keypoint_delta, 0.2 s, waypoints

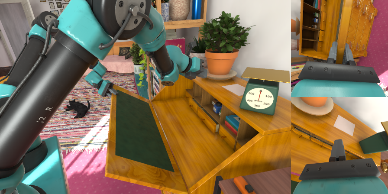R 246 234 699, 83 48 28, 52 -49 -70, 0. L -222 409 918, 77 46 -44, -54 83 -9, 17. Camera 1307, -3 43 90, 100 7 0

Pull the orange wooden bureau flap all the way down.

R552507501494511498496509501 L468554496517473499505477498
